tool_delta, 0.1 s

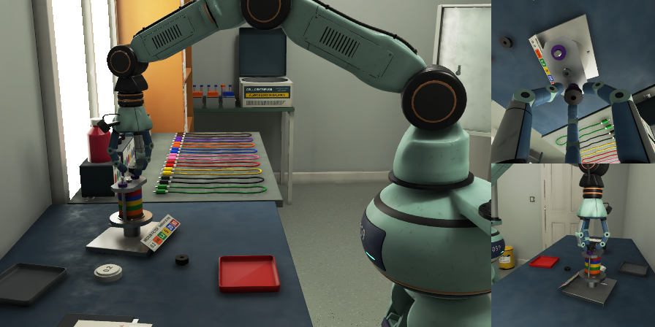R -265 342 1224, 0 100 1, -48 -1 88, 35, tips 0 -25 147, 22 13 147, -22 13 146. Base. Camera 516, 0 26 96, 100 0 0

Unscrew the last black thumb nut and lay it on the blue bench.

R500500500500500555501t500500500i500500500m500500500 B500500500
